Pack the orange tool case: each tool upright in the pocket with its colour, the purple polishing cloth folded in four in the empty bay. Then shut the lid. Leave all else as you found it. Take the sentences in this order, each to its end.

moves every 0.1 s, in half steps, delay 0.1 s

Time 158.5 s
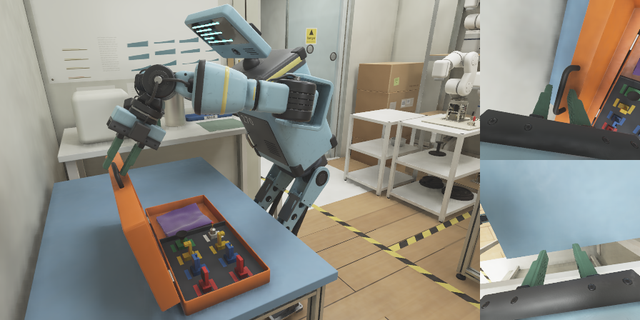C520 R404580559500600500413500451044e412534635 L428561400449582474573557538028e531528429

hold
L501500498
L501498498500500500487
hold
hold
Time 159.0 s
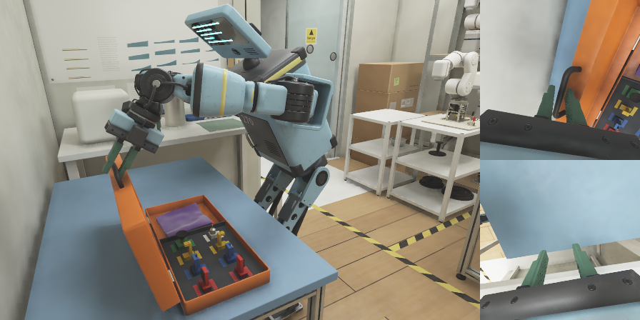C520 R404580559500600500413500451044e412534635 L427562400449582474573557538015e530529429

hold
L502500501
L510498507
L524494511
L538490518e543490493
L553490528e554490490
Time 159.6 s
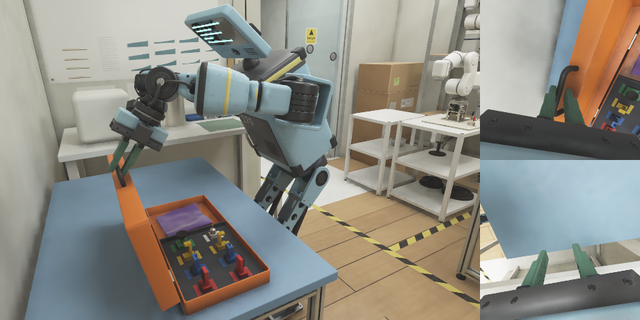C520 R404580559501600500413500451044e412534635 L430561401449582474573558537015e533529428

L568492535
L577498539501500498500
L581506541
L581514541
L579522540
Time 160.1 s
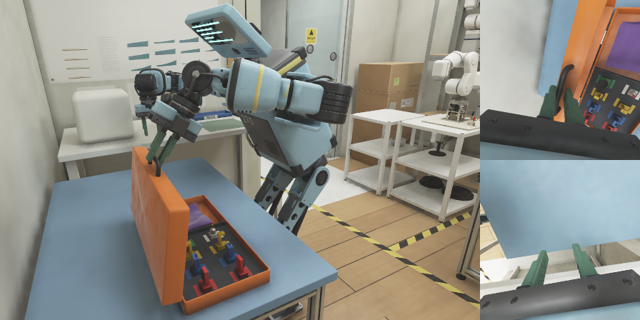C520 R404580559501600500413500451044e412534635 L450559411449582473572558537015e552529426

L577530539
L576536538
L571540537
L568546535
L565552533
